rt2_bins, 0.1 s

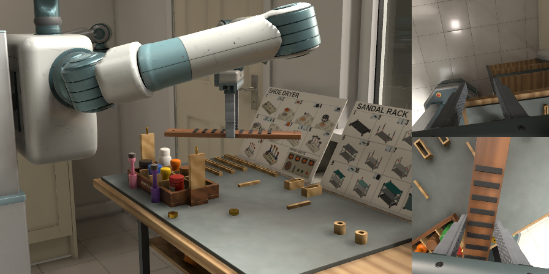R 484 -155 234, 0 -1 -100, -67 -74 1, 53. L 385 531 224, 0 0 -100, 100 0 0, 54. Base. Camera -322 -1367 541, 50 84 -22, 86 -52 -1

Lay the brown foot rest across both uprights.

0 124 149 131 128 128 108 168 128 128 128 128 128 128 148 128 128 128
